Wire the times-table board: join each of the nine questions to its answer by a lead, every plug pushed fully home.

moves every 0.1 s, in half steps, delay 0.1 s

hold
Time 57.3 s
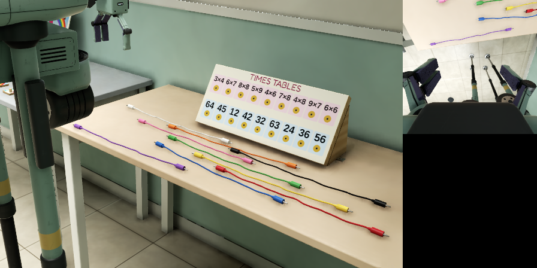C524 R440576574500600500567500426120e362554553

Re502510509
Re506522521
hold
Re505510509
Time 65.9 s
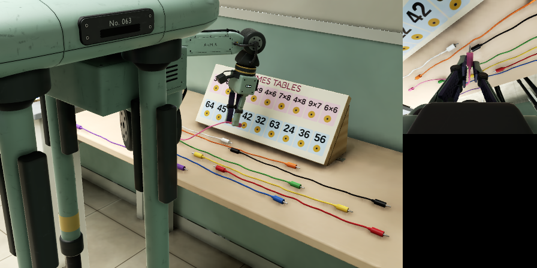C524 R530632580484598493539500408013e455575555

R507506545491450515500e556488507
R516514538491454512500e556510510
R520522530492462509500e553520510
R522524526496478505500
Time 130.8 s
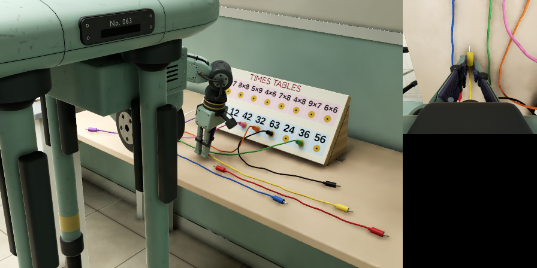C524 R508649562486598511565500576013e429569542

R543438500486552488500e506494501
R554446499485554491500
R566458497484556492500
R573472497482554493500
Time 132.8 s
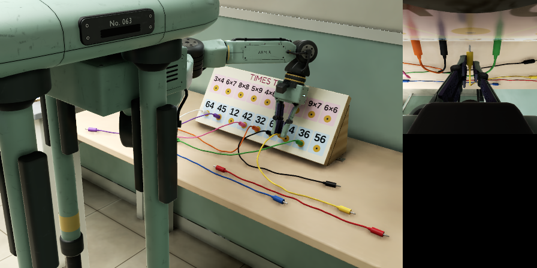C524 R565637569479594475577500436013e493579557

R504504505500502500500
R509506508
R510510510
R509510511
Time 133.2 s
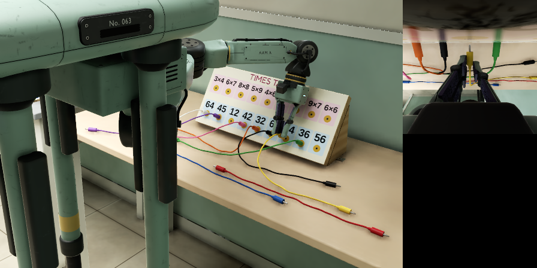C524 R566638570479594475576500435013e494580556

hold
hold
R502502503
hold
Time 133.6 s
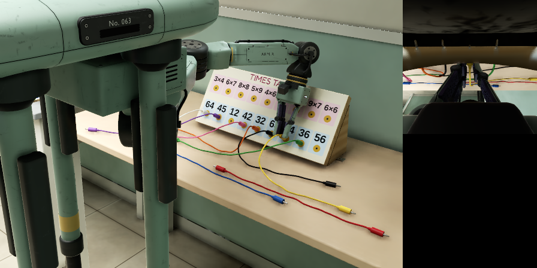C524 R567638571478594475576500435013e495580556

R502504503
R507508510
R512512516
R512512516
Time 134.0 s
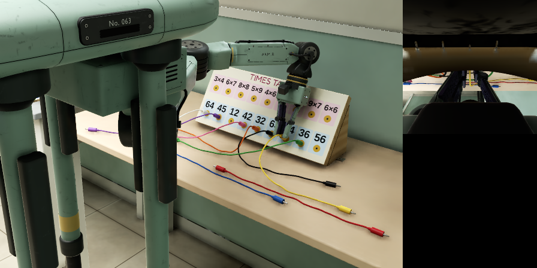C524 R568639572478594474576500435013e496581556

R514514515
hold
hold
R502504503
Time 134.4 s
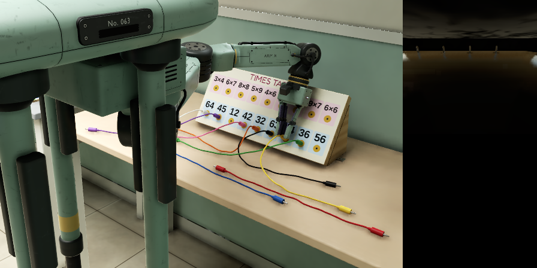C524 R569640573478594474576500435013e499582556

R500502500
R499500498
hold
hold
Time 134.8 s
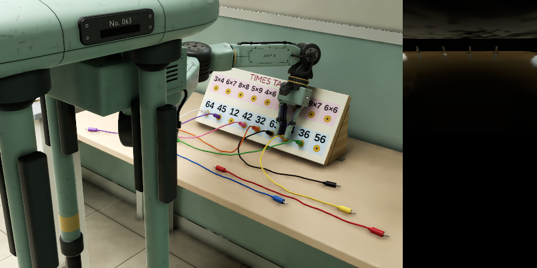C524 R569640573478594475576500435013e498582556

R500500500500502500513
hold
hold
hold
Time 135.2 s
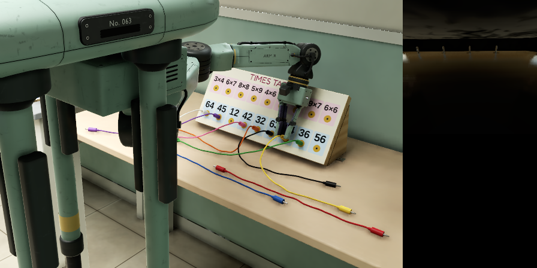C524 R569640573478594475576500435018e498582556

R500496500500498500500
R499474498502492499500e492478499
R495452496503484498500
R476446485508468494500
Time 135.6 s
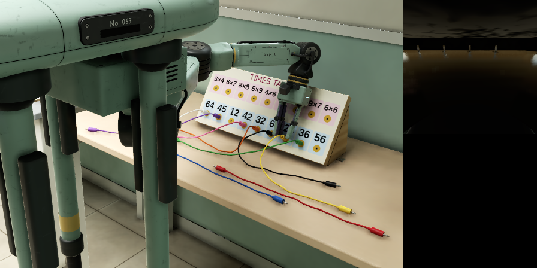C524 R569638573479595475577500437026e497580556

R458460472513452490500
R444476460518442491500e377464504
R439488454518440494500e382462495
R436498453516442495500
